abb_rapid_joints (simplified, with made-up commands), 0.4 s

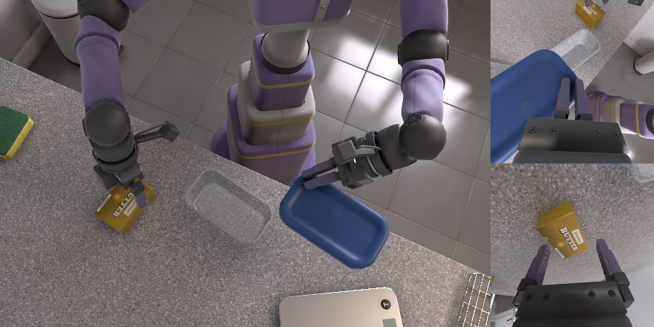R joints 14 57 -6 92 54 -84 62, 350 -373 80, 24 -4 -97, 81 56 18, 68. L joints 47 5 -28 79 69 -85 130, 409 -65 177, 2 -79 -62, -100 -3 0, 7. Torso joints 490. Camera 612 -234 839, -34 9 -93, 16 99 4
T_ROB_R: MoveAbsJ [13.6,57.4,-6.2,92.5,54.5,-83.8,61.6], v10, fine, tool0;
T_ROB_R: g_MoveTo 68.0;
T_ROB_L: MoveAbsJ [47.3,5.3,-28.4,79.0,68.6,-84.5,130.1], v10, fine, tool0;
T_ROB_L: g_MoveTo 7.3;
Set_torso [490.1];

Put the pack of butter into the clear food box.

T_ROB_R: MoveAbsJ [25.8,56.2,-17.2,82.7,51.2,-88.1,45.0], v150, fine, tool0;
T_ROB_L: MoveAbsJ [47.2,5.3,-28.4,79.1,68.7,-84.6,130.2], v10, fine, tool0;
T_ROB_L: g_MoveTo 0.0;
